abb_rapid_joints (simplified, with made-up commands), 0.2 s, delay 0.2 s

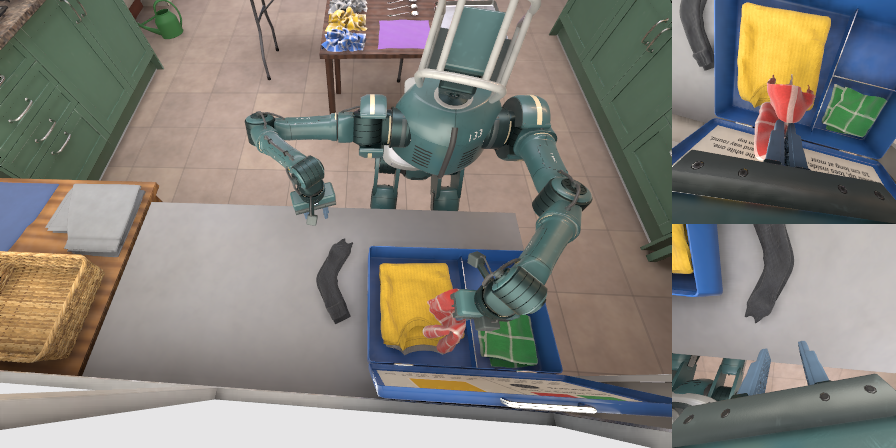R joints 120 87 -96 127 106 -108 23, 306 -362 958, 0 0 -100, 33 -94 0, 40. L joints 106 -2 -83 37 -81 101 -137, 579 -3 1019, 1 -12 -99, -1 99 -12, 2. Torso joints 278. Base. Camera 723 -242 1725, -46 -7 -89, -7 100 -5
T_ROB_R: MoveAbsJ [119.7,87.1,-96.1,126.8,105.7,-107.8,22.6], v10, fine, tool0;
T_ROB_R: g_MoveTo 39.9;
T_ROB_L: MoveAbsJ [105.7,-2.3,-82.7,37.5,-80.9,101.3,-137.0], v10, fine, tool0;
T_ROB_L: g_MoveTo 2.3;
Set_torso [278.5];
Set_base [0.0,0.0,0.0];

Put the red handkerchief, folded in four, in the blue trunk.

T_ROB_L: MoveAbsJ [100.5,6.7,-81.8,50.1,-80.6,95.6,-133.7], v300, fine, tool0;
T_ROB_L: g_MoveTo 0.0;
Set_base [0.0,0.1,0.0];
